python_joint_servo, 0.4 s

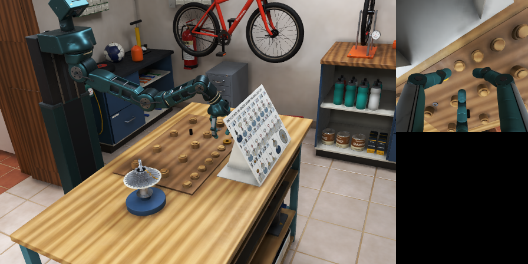R joints -18 61 54 11 -78 163, 678 210 101, 0 -1 -100, -82 -58 1, 49, tips 0 -33 152, 28 16 152, -29 17 152. Torso joints 590. Base. Camera 1486 -1037 849, -53 72 -45, 82 57 -7
arm.servo_j([-0.306, 1.070, 0.949, 0.199, -1.356, 2.853])
arm.gripper.move(0.049)
arm.move_thumb(0.000, -0.033, 0.152)
arm.move_index(0.028, 0.016, 0.152)
arm.move_middle(-0.029, 0.017, 0.152)
torso.move(0.590)
base.move(0.000, 0.000, 0.000)

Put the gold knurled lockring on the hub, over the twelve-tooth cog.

arm.servo_j([-0.422, 1.119, 0.711, 0.124, -1.145, 2.950])
arm.gripper.move(0.050)
arm.move_thumb(0.000, -0.034, 0.153)
arm.move_index(0.028, 0.017, 0.153)
arm.move_middle(-0.029, 0.016, 0.153)
